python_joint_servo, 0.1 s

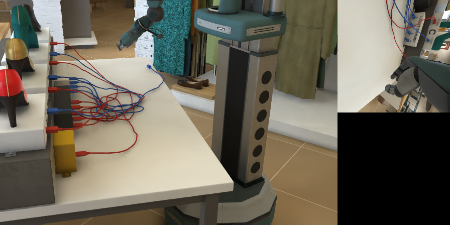R joints 50 43 138 -50 -78, 326 -365 116, -12 -77 -63, 96 7 -27, 11, tips 15 29 124, 15 65 126, 6 44 74. Torso joints 699. Base. Camera 1215 1303 628, -52 -75 -41, -83 56 2
arm.servo_j([0.875, 0.755, 2.405, -0.865, -1.356])
arm.gripper.move(0.011)
arm.move_thumb(0.015, 0.029, 0.124)
arm.move_index(0.015, 0.065, 0.126)
arm.move_middle(0.006, 0.044, 0.074)
torso.move(0.699)
base.move(0.000, 0.000, 0.000)

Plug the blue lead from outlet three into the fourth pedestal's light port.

arm.servo_j([0.934, 0.826, 2.453, -1.017, -1.246])
arm.move_thumb(0.016, 0.028, 0.124)
arm.move_index(0.015, 0.065, 0.125)
arm.move_middle(0.006, 0.044, 0.073)
